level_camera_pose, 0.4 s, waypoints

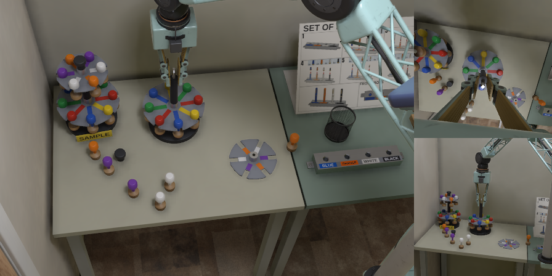R -41 1287 1102, 0 100 0, 99 0 15, 22. Camera 2296, 4 82 57, 100 -5 0
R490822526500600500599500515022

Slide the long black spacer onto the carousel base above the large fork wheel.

R490822526500600500599500516038
